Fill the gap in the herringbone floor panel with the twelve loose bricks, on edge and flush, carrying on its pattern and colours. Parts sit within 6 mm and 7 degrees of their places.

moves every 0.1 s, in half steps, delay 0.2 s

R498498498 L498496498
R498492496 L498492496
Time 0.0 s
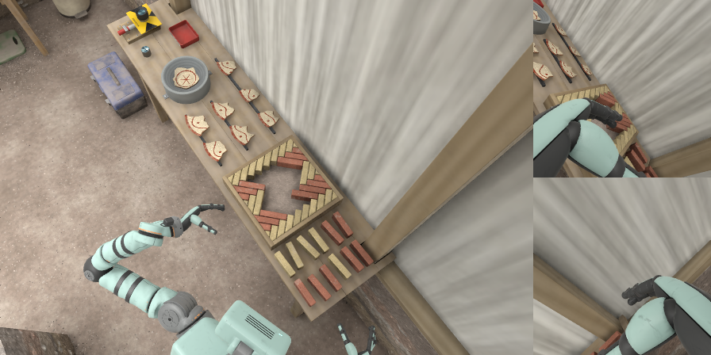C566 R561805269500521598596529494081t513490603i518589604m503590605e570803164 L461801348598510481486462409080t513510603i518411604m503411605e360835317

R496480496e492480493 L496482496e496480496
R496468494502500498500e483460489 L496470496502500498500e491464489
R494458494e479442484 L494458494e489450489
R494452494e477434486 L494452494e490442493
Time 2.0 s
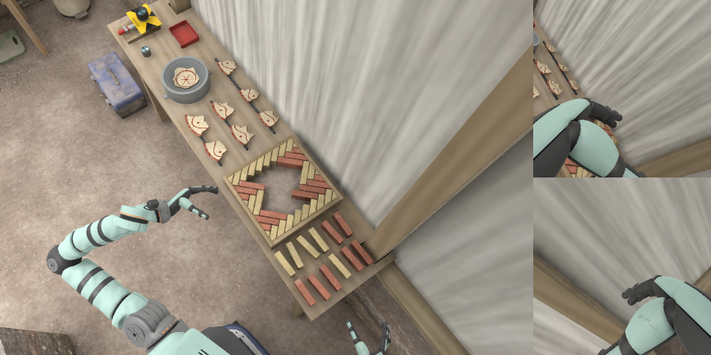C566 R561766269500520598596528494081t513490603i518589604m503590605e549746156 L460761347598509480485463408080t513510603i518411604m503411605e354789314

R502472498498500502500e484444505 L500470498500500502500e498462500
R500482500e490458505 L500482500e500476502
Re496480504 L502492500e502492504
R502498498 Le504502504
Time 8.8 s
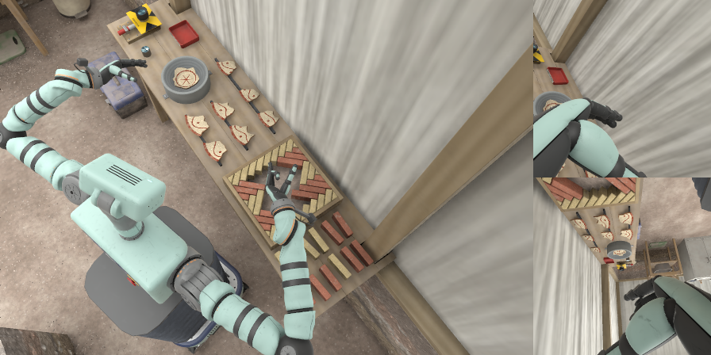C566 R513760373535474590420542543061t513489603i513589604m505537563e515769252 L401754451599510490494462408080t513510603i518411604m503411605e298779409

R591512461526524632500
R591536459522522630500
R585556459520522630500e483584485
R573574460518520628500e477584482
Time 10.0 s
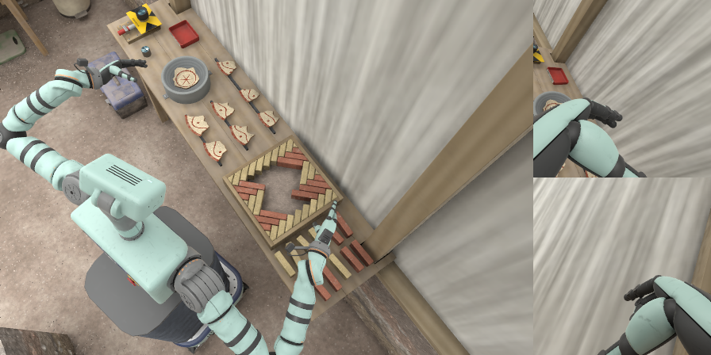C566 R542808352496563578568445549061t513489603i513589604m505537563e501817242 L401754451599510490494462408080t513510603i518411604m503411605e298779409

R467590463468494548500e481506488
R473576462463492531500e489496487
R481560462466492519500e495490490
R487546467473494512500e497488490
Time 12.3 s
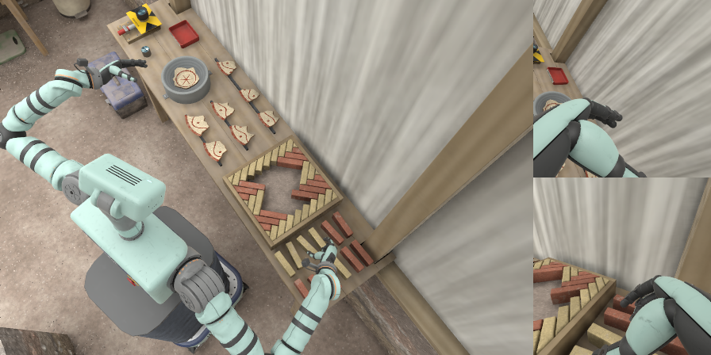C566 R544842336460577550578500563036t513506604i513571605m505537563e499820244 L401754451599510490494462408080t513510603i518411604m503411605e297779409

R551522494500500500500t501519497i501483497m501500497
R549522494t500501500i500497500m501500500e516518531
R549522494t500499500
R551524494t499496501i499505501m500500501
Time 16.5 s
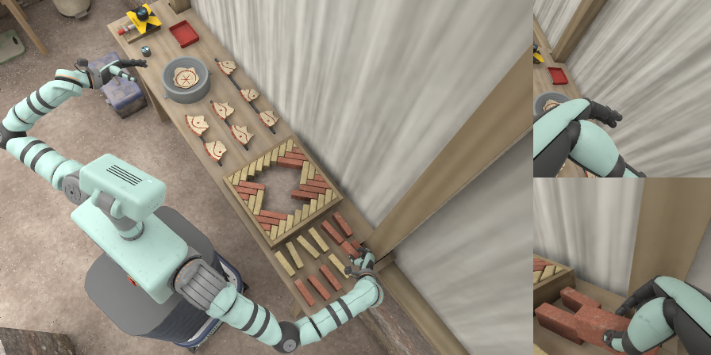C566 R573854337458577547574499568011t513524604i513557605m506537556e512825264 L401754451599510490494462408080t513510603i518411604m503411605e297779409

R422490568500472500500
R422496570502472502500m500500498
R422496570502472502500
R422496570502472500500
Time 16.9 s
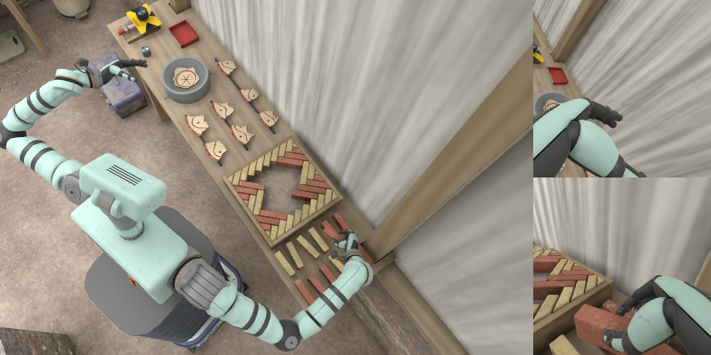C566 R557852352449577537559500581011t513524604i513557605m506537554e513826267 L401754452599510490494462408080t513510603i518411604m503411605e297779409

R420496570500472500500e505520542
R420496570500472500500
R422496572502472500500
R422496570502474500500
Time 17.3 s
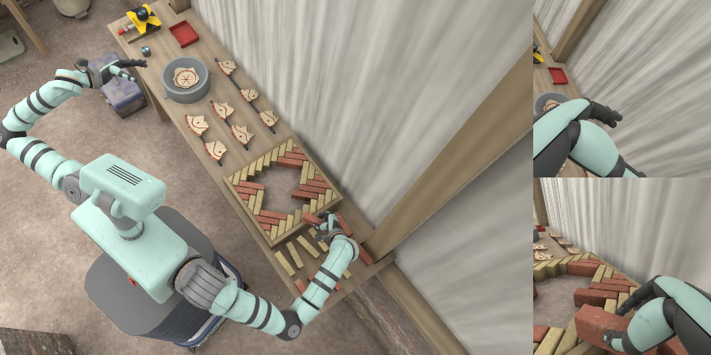C566 R542852365443577527543500590011t513524604i513557605m506537553e514828273 L401754451599510490494462408080t513510603i518411604m503411605e297779409

R425498566500474500500
R433506557500478500500
R448514544502484500500
R472510524502492500500
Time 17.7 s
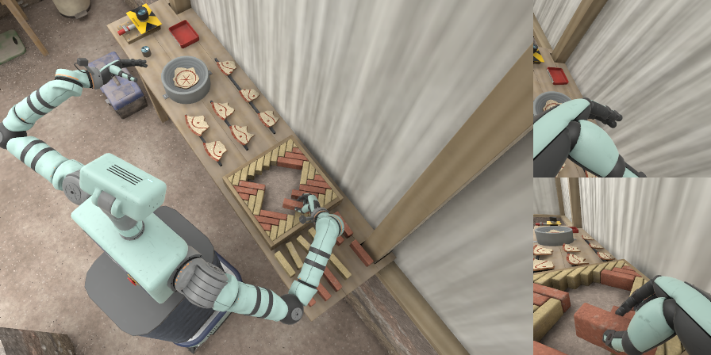C566 R523853381438578514522500597011t513524604i513557605m506537553e515832287 L401754452599510490494462408080t513510603i518411604m503411605e298779409

hold
R498496498
hold
R500498498
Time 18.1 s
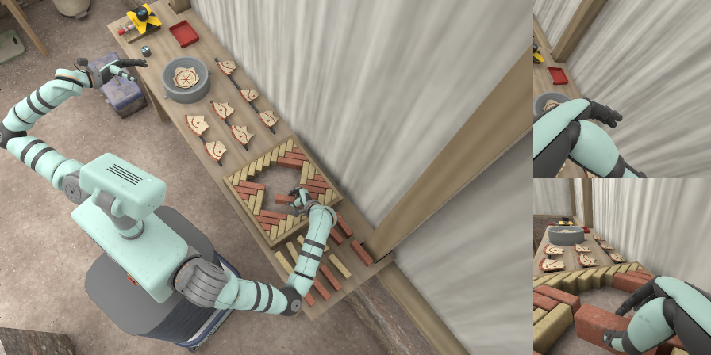C566 R520855385438577512519499598011t513524604i513557605m506537553e515833290 L401754452599510490494462408080t513510603i518411604m503411605e297779409

R500508498498500498500
R502520498498500496500
R502532496498502498500
R502540494
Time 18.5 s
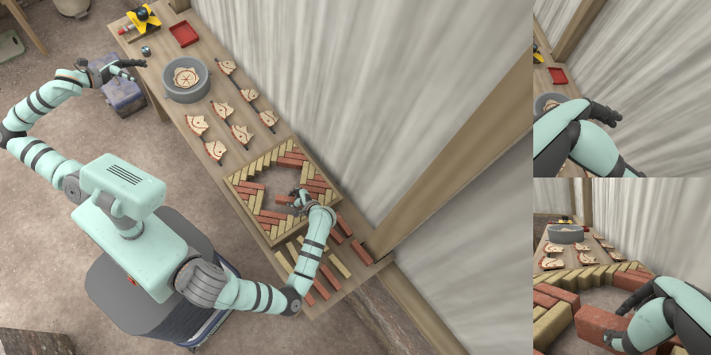C566 R520857385439578512519500598011t513524604i513557605m506537553e514833290 L401754452599510490494462408080t513510603i518411604m503411605e297779409

R502536494e481520507
R502528494
R500518496
R500508498
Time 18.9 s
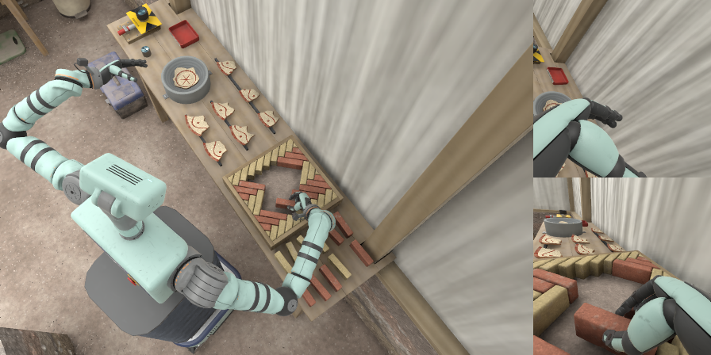C566 R521866384439578512520500598011t513524604i513557605m506537553e511837291 L401754452599510490494462408080t513510603i518411604m503411605e297779409

hold
hold
R498496498
hold
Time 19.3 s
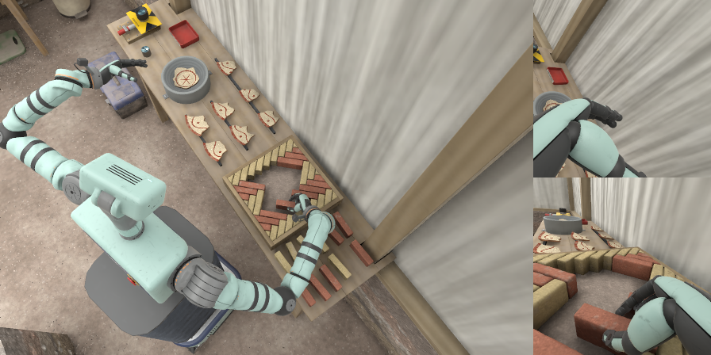C566 R521867384439578512520500598011t513524604i513557605m506537553e510838291 L401754452599510490494462408080t513510603i518411604m503411605e297779409

hold
hold
R500498498t501503499i500496499
Rt499500500i500499500
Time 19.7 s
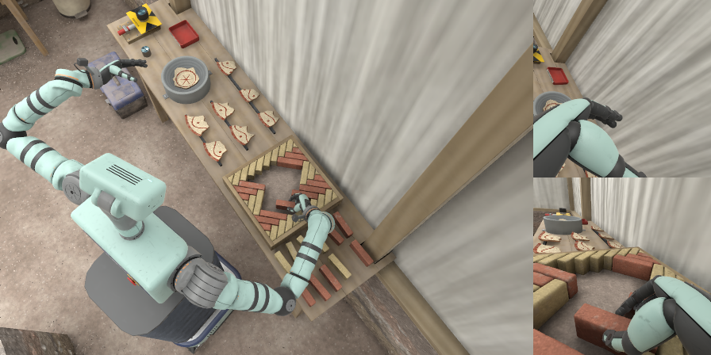C566 R520867384439578512520500598011t513524604i513557605m506537553e510838291 L401754452599510490494462408080t513510603i518411604m503411605e297779409

Rt500499500i500501500
Rt500499500i500502500
Rt500498500i500503500
Rt500497500i500503500
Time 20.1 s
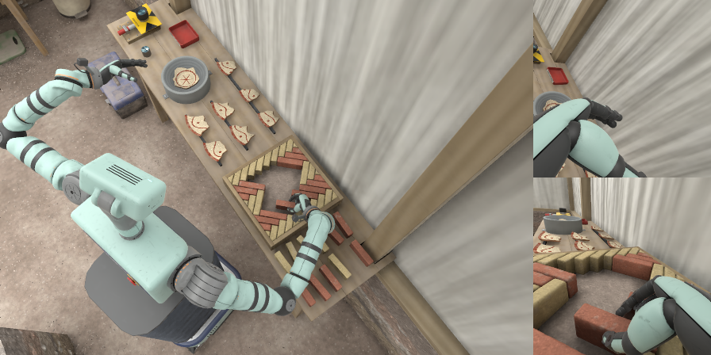C566 R520868384439578512520500598013t512522604i513558605m506537553e510838291 L401754452599510490494462408080t513510603i518411604m503411605e297779409

Rt500493500i500505500m500500503
Rm500500505
Ri500504500m500500506
Rt501498500m500500505
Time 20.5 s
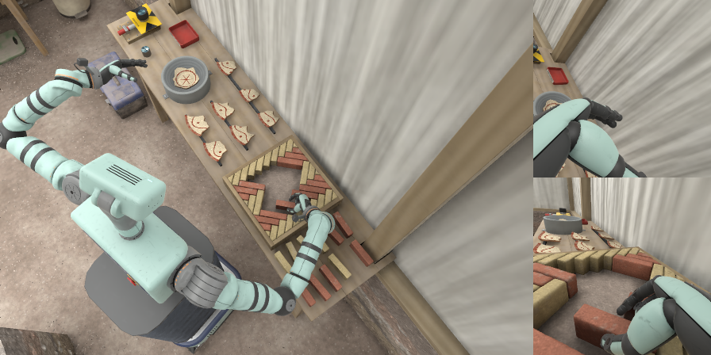C566 R521868384439578512520500598019t512518604i513562605m506537554e510838291 L401754452599510490494462408080t513510603i518411604m503411605e297779409

Rm500500504
Rm500500503
R500490498
R500476498
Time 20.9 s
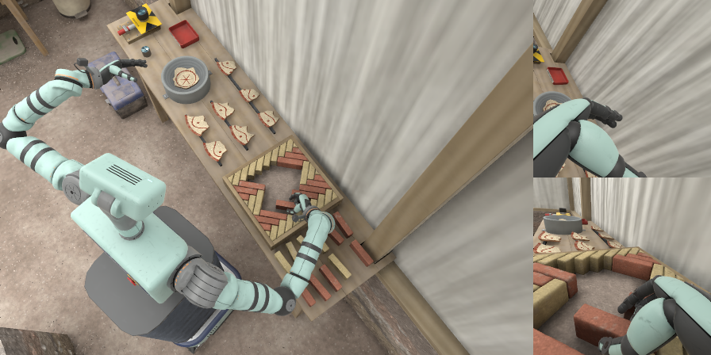C566 R521868384439578512520500598024t513515604i513565605m506537561e510838291 L401754452599510490494462408080t513510603i518411604m503411605e297779409

R505466492500504498500
R514462477500512498500
R525468462500520500500
R536478451500528500500
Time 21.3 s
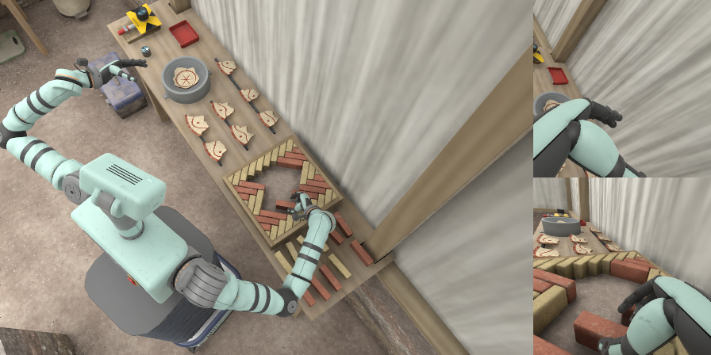C566 R521863383440579513522500597024t513515604i513565605m506537562e511836290 L401754452599510490494462408080t513510603i518411604m503411605e297779409

R540488447500532500500
R540494445500532500500
R538496445500532500500
R538496447500532500500e476502448
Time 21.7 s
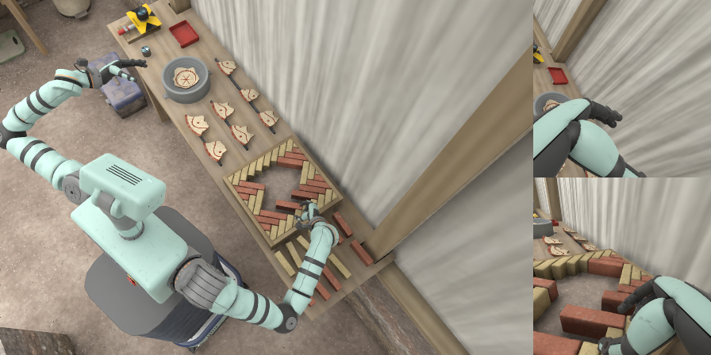C566 R531859371446579527545500589024t513515604i513565605m506537562e510834275 L401754451599510490494462408080t513510603i518411604m503411605e297779409

R538498447500532500500
R538502447500534500500
R538508447500534500500
R536514447500532498500
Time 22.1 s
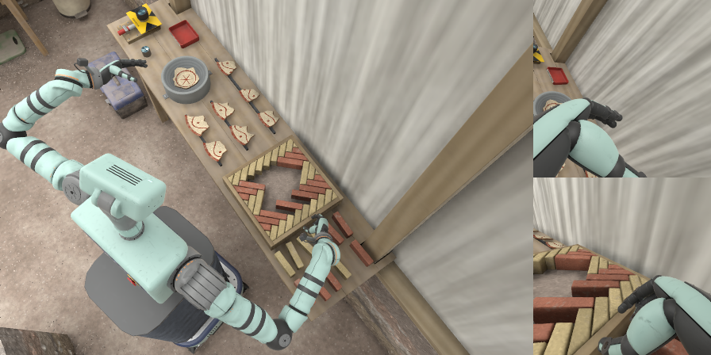C566 R538859362453579539564500577024t513515604i513565605m506537562e506834266 L401754452599510490494462408080t513510603i518411604m503411605e298779409

R529528456500528498500
R520542471500522500500
R511538485500512500500
R502518494
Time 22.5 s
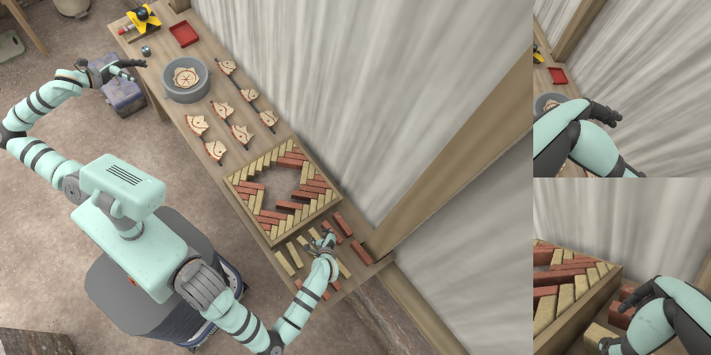C566 R546864352463579548579500561024t513515604i513565605m506537562e500835258 L401754451599510490494462408080t513510603i518411604m503411605e298779409

hold
R498498498
hold
R498502500500502500500t500505500i500496500
R498514500
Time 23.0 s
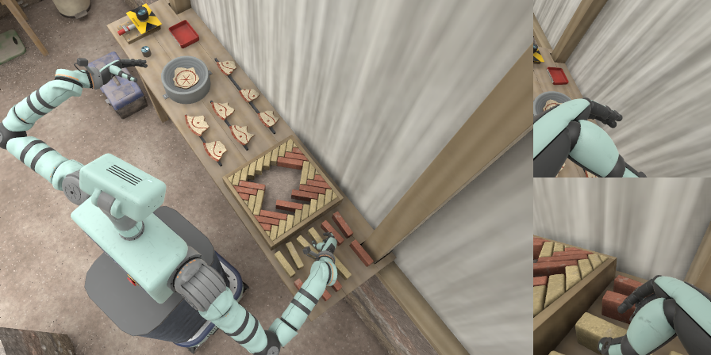C566 R547868351465579550581500558024t513515604i513565605m506537562e497837258 L401754452599510490494462408080t513510603i518411604m503411605e298779409

R500522500500502500500i500496500e485516509
R500520500t500503500i500496500
R500512500t500503500i500496500
R500504498i500496500
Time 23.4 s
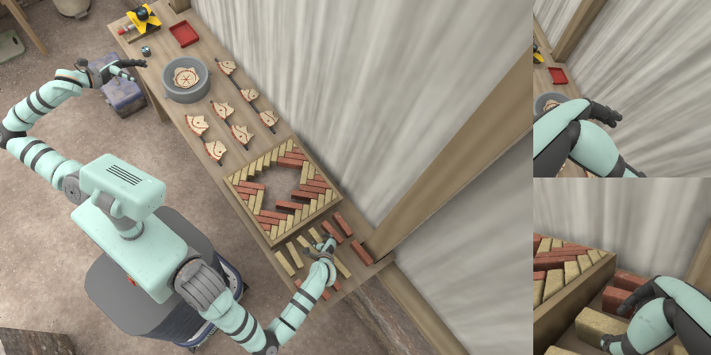C566 R547871351465579550582500557018t513519604i513561605m506537562e496839259 L401754451599510490494462408080t513510603i518411604m503411605e298779409

Rt500503500i500496500
R498498498t500503500i500496500
Rt500503500i500501500
Rt500501500i501498500
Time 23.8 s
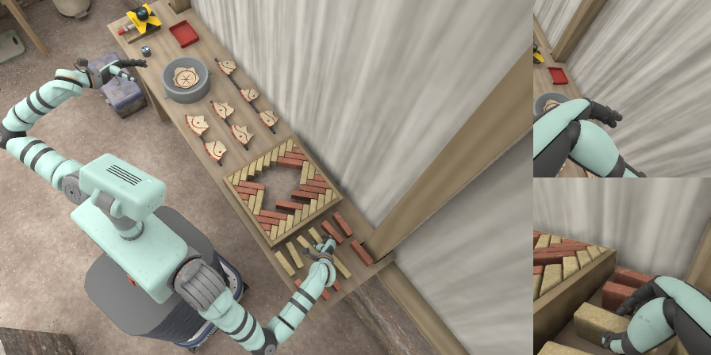C566 R547874351465579550582500557012t513522604i513557605m506537562e495840260 L401754451599510490494462408080t513510603i518411604m503411605e297779409

Rt500504499i501493498m500500499
Rt500506499i501491498m500500497
Rt500506498
Rt500507498i501492498m500500497
R500482500m500500497
R500456498
R498430502502504498500m500500497
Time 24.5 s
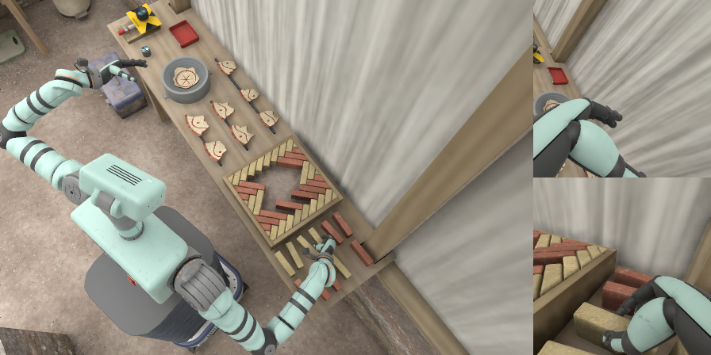C566 R547874351465579550582500557011t513523604i513555605m506537559e495840260 L401754451599510490494462408080t513510603i518411604m503411605e297779409

R493410508500508500500
R482414527500516500500e520486502
R468440556500526500500m500500498e507518533
R458466575500532500500e495542560
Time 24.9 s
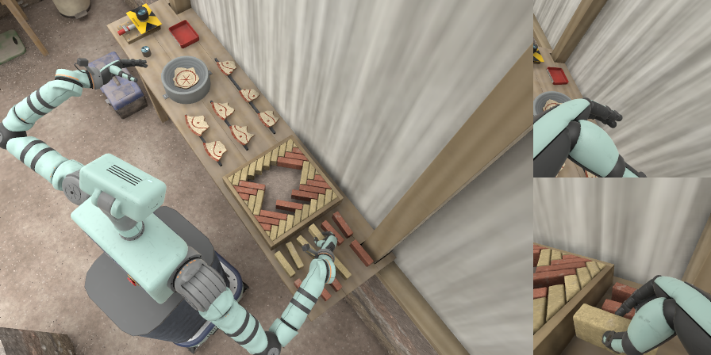C566 R546858352468580551585500553011t512523604i513555605m506537555e500835258 L401754451599510490494462408080t513510603i518411604m503411605e298779409

R455484583502534500500
R453494587502536500500t502507498m500501498
R453494587502536500500
R453494585502536500500
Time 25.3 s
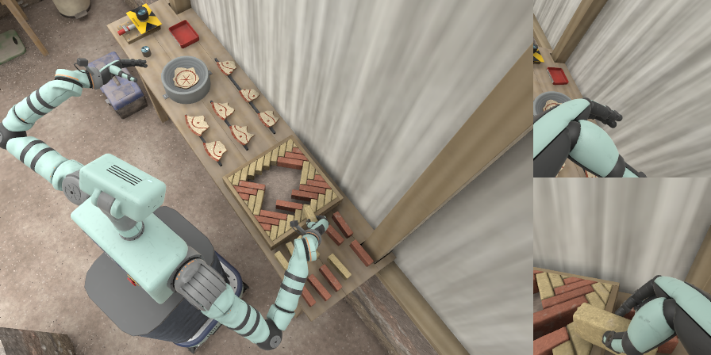C566 R539853367479580557594500534011t512523604i513555605m506537554e498842269 L401754451599510490494462408080t513510603i518411604m503411605e298779409

R451496584500536500500
R451496586500536500500
R453498587500534500500e451512617
R456502579500530500500e475496592
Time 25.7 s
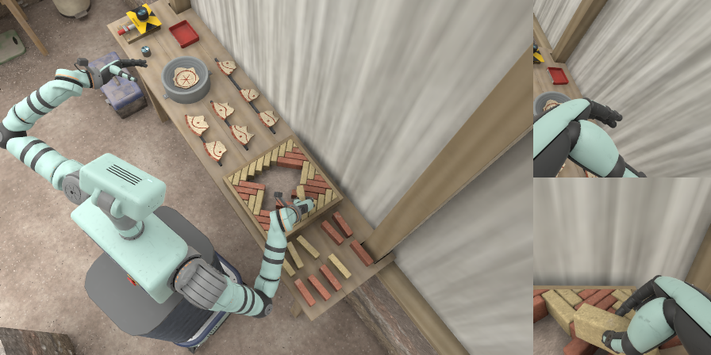C566 R530852386496579561600500508012t513523604i513555605m506538552e490853294 L401754452599510490494462408080t513510603i518411604m503411605e298779409

R463512565500524500500e499486566
R477512542500516500500e507486539
R491504515
hold
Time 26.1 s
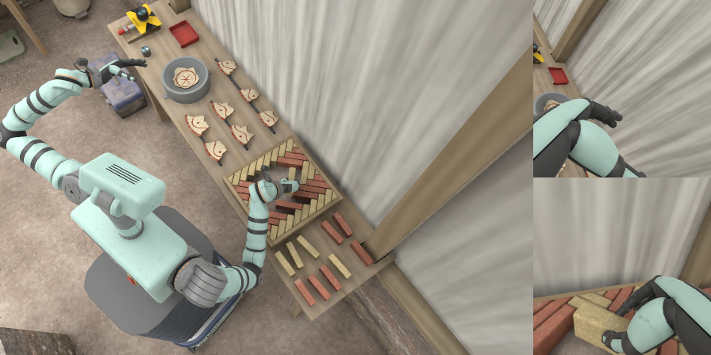C566 R520854406511580559599499483012t513523604i513555605m506538552e484852317 L400754452599510490494462408080t513510603i518411604m503411605e297779409

R500498494502500500500
hold
hold
R502508496500500502500e512496495
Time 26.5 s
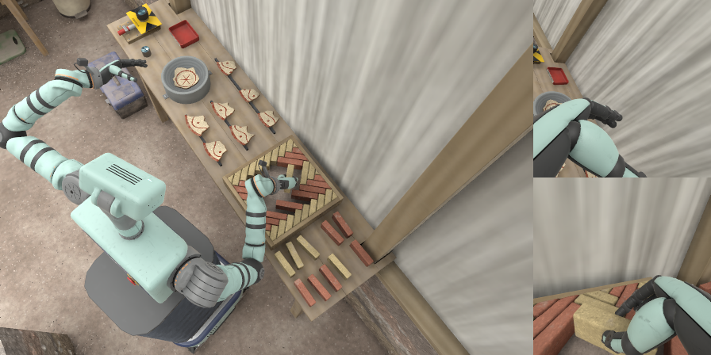C566 R520855407512579560598500481012t513523604i513555605m506538552e484852317 L400754452599510490494462408080t513510603i518411604m503411605e297779409

R506522496e515498491
R506534496500502502500e509500489
R504540494e505502486
R502534494e505500486
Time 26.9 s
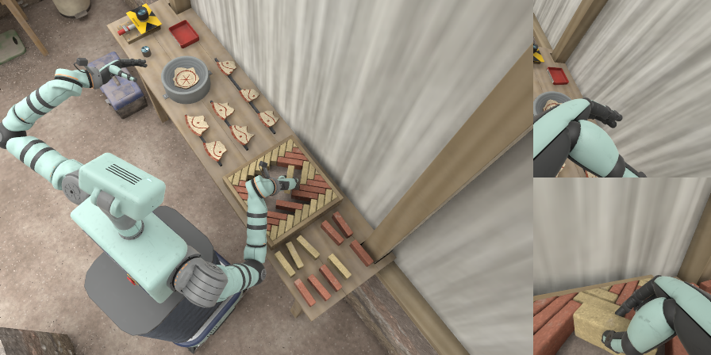C566 R520859407511579560598500481012t513523604i513555605m506538552e486852315 L400754452599510490494462408080t513510603i518411604m503411605e297779409

R502528496
R502518498
R500508498
hold
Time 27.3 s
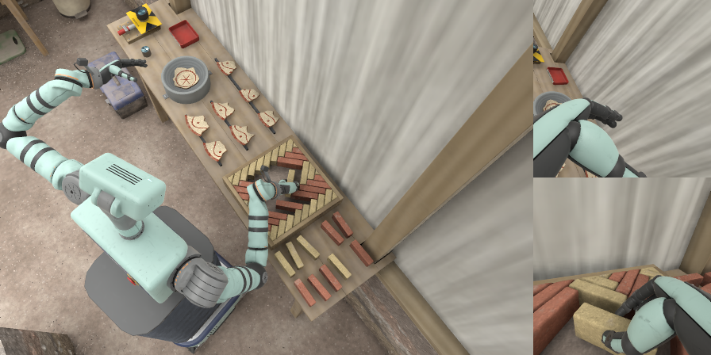C566 R521866406511580559598501480012t513523604i513555605m506538552e487852313 L400754452599510490494462408080t513510603i518411604m503411605e297779409

hold
R500496496
hold
hold
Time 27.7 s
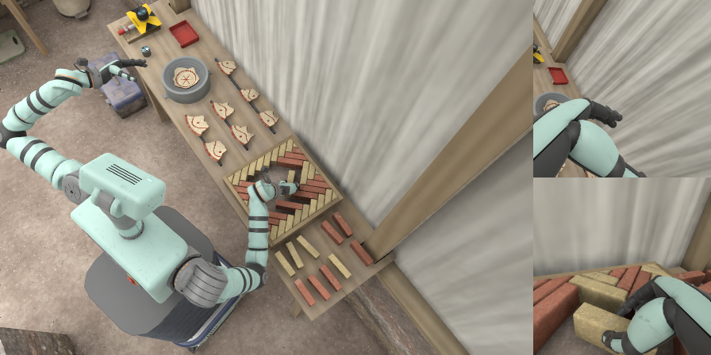C566 R521868406511580560598501480012t513523604i513555605m506538552e487852313 L400754452599510490494462408080t513510603i518411604m503411605e297779409

hold
R500496496
hold
hold
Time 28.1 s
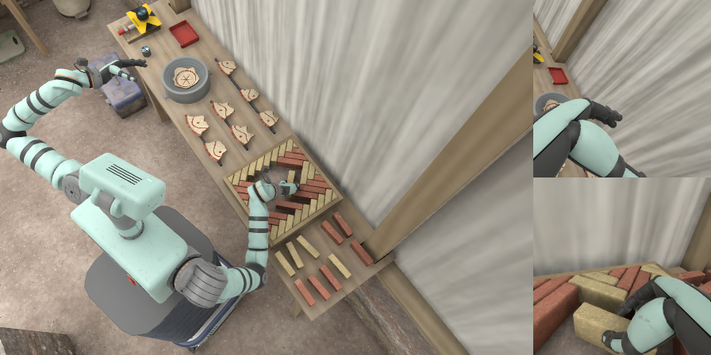C566 R521868406511580560598501480012t513523604i513555605m506538552e487852312 L400754452599510490494462408080t513510603i518411604m503411605e297779409

Rt501506499i500494499
Rt500502500i500498500
Rt500499500i500501500
Rt500499500
Rt500498500i500502500
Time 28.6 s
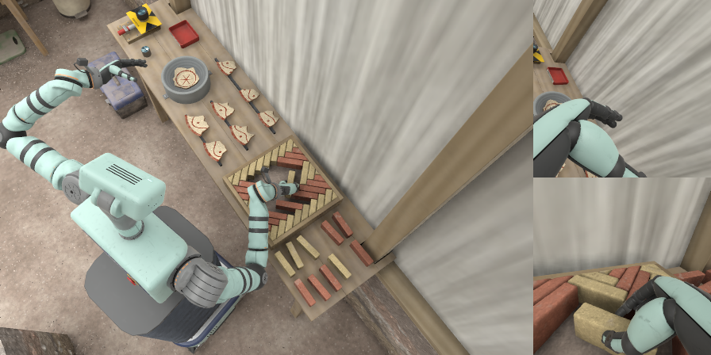C566 R521868406511580560598501480013t513522604i512556605m506538552e487852312 L400754452599510490494462408080t513510603i518411604m503411605e297779409

Rt500498500i500502500
Rt500494500i500506500m500500502
Rt500494500i500506500m500499505
Ri500505500
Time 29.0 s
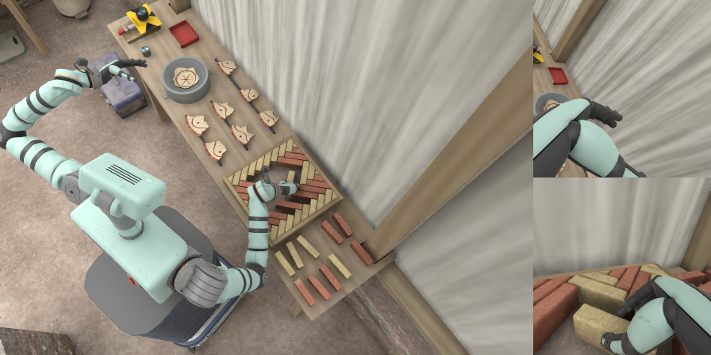C566 R521868406511580560598501480016t513519604i513558605m506538552e487852312 L400754452599510490494462408080t513510603i518411604m503411605e297779409

Ri500503500m500500505
Rm499500505
Rm499500505
R500496496
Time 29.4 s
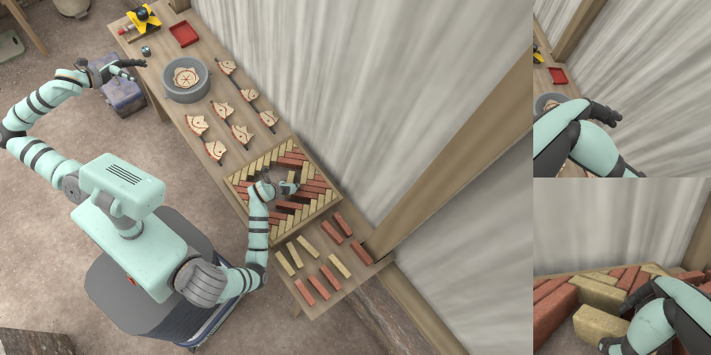C566 R521868406511580560598501480023t513514604i513564605m506537557e487852312 L400754452599510490494462408080t513510603i518411604m503411605e297779409

R500484496
R500472494500498500500
R506462478500490500500
R513460457500482500500
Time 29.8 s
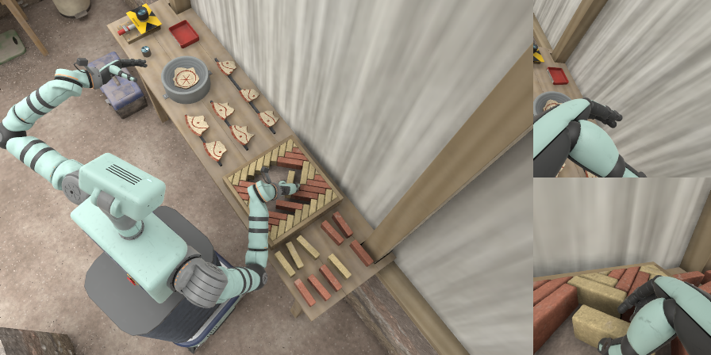C566 R521866406511580560598501481024t513514604i513565605m505537562e487852313 L400754452599510490494462408080t513510603i518411604m503411605e297779409

R519470435500474500500e544490421
R524482422500468500500
R525492416500464500500
R525496416500462500500
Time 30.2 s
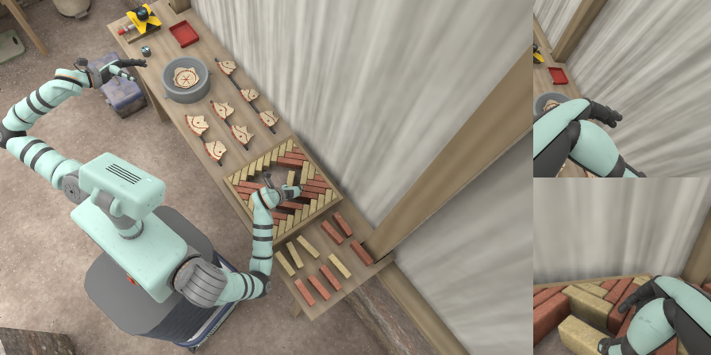C566 R524859396502580560600501496024t513514604i513565605m505537562e495850297 L400754452599510490494462408080t513510603i518411604m503411605e297779409

R524498418500464500500
R524498418500464500500e541428385
R522498417500464500500e537414389
R523498416500464500500
